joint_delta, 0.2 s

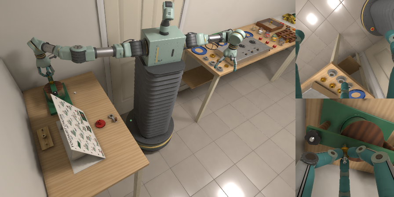R joints 124 78 63 50 46 109 18, -77 -813 212, 0 0 -100, 100 -4 0, 10, tips 0 -12 144, 13 7 145, -12 6 145. L joints 132 96 -100 133 -137 155 -115, 241 440 287, 1 0 -100, 0 -100 0, 142, tips 0 82 147, 71 -41 147, -71 -41 147. Torso joints 430. Base. Camera 1095 -564 1113, -62 28 -73, 34 94 7

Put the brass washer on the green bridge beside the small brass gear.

R496500521502499481510490t500504498i493496496m507497496 L500500499500500499501500 B500500500
